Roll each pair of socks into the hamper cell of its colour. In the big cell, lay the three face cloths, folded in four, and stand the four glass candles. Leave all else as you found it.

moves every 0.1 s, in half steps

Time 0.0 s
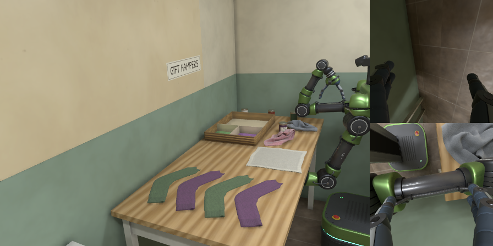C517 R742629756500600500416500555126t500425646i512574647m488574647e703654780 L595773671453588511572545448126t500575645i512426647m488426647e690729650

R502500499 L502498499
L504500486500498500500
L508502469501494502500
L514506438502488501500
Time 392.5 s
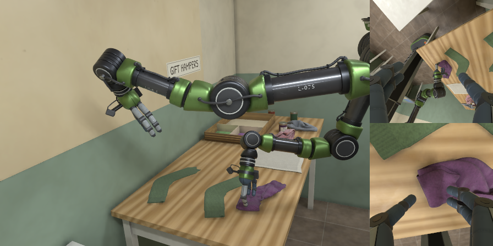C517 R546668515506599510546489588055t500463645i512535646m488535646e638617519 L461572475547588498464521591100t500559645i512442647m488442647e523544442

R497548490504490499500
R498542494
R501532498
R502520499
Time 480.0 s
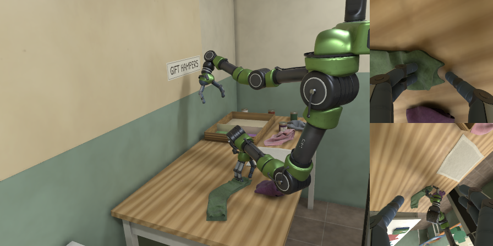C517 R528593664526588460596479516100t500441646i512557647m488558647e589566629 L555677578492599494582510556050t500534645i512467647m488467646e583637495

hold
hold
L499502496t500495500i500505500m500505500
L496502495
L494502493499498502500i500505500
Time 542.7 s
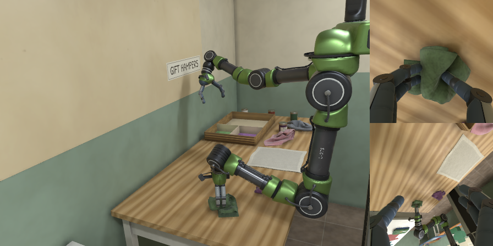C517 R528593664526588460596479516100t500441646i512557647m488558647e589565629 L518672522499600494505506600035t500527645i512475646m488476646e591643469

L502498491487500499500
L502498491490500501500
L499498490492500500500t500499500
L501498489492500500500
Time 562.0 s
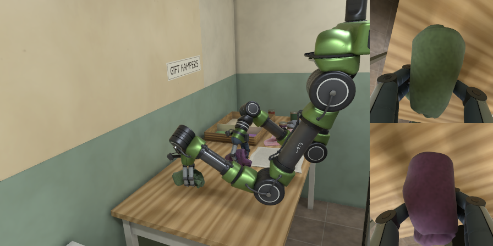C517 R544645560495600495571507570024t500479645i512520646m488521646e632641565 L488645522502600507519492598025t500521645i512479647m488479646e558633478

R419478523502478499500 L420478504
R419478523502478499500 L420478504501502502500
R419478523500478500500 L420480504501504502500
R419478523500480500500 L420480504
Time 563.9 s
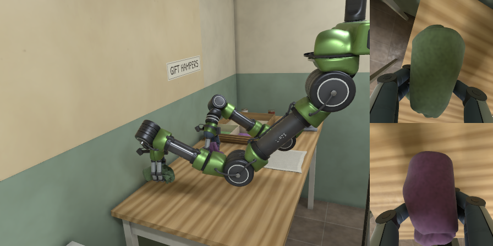C517 R515639569497600496551505586024t500479645i512520646m488521646e600627572 L460639524501600508522492597025t500521645i512479647m488479646e533616482

hold
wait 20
B500499500
B500497500
B501495500
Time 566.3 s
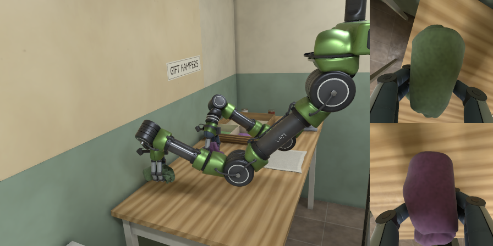C517 R516639569498600496551505586024t500479645i512520646m488521646e600627572 L460639524501600508522492597025t500521645i512479647m488479646e534616483

B501494500
B501493500
B500493500
B501492500
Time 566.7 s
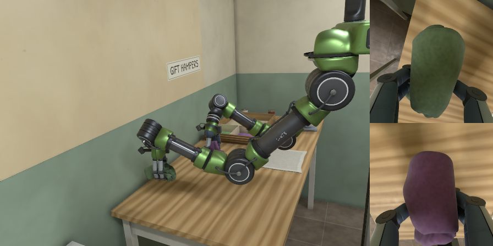C517 R517639572497600495551505586024t500479645i512520646m488521646e601627575 L461639527501600508522492597025t500521645i512479647m488479646e535616485

B501491500
B501490500
B501490500
B501489500
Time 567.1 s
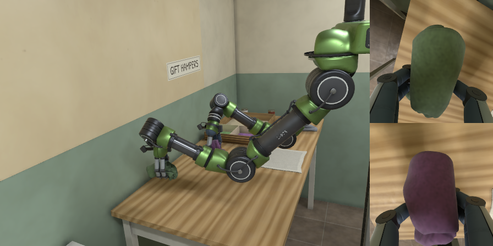C517 R518639575497600496551505586024t500479645i512520646m488521646e603627579 L463639531501600508522492597025t500521645i512479647m488479646e537616489

B501489500
B501490500
B501491500
B501492500
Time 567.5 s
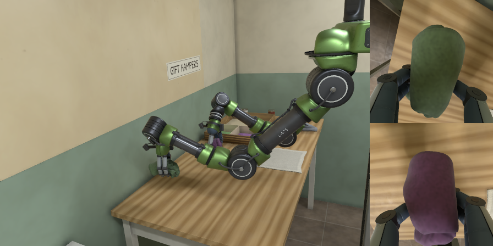C517 R520639580497600495551505586024t500479645i512520646m488521646e605627583 L464639535501600508522492597025t500521645i512479647m488479646e538616493

B501493500
B501493500
B500494500
B500496500
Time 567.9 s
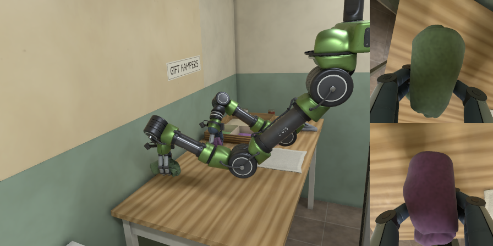C517 R521639582497600495551505586024t500479645i512520646m488521646e606627586 L466639537501600508522492597025t500521645i512479647m488479646e540616496

B500498500
hold
B500499500
B500498500
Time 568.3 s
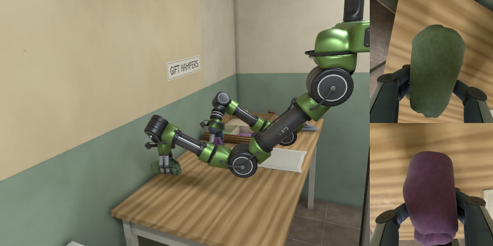C517 R522639583497600496551505586024t500479645i512520646m488521646e606627586 L466639538501600508522492597025t500521645i512479647m488479646e540616497

B500497500
B501495500
B501494500
B501493500
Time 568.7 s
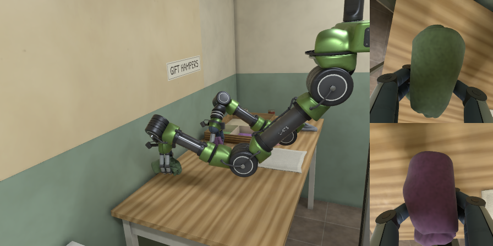C517 R523639585497600496551505586024t500479645i512520646m488521646e607627588 L467639540501600508522492597025t500521645i512479647m488479646e541616498

B501492500
B501491500
B501490500
B501490500
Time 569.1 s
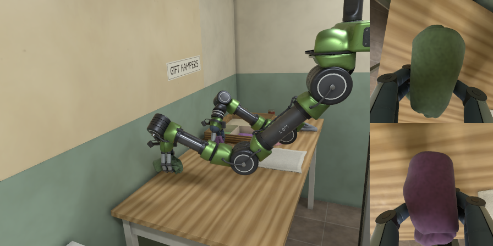C517 R524639588497600496551505586024t500479645i512520646m488521646e609627592 L468639543501600508522492597025t500521645i512479647m488479646e542616502

B501490500
B501490500
B501490500
B501491501
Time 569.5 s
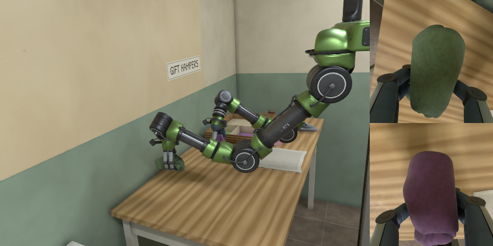C517 R526639592497600495551505586024t500479645i512520646m488521646e610627596 L470639547501600508522492597025t500521645i512479647m488479646e544616506

B500491500
B500492500
B501493500
B501494500
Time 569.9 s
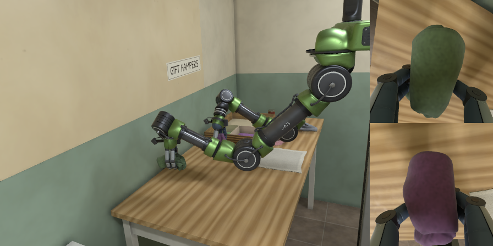C517 R527639595497600495551505586024t500479645i512520646m488521646e612627599 L472639550501600508521492597025t500521645i512479647m488479646e545616509

B501495500
B500497500
hold
B500499500
